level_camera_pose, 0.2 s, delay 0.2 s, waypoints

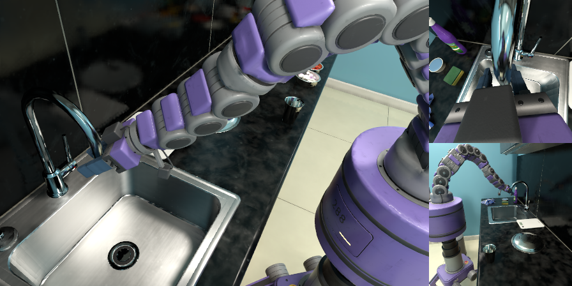R -210 472 440, -80 59 3, 4 1 100, 42. Base. Camera 1517, 7 66 74, 99 -10 0
R448618360420559503504501600042 B500500500

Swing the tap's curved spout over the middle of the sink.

R447618360420559503504501600042
